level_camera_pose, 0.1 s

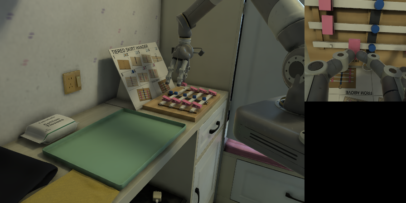R 161 305 1185, 0 100 0, -51 0 -86, 1, tips 0 -13 176, 30 105 171, 0 12 178, -30 105 171. Base. Camera 418, 1 34 94, 100 -2 0
R540576546500600500449500414001t500500500i500500500m500500500r500500500 B500500500

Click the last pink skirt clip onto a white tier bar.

R544578556500600500449500414000t500504499m500494498r500499500
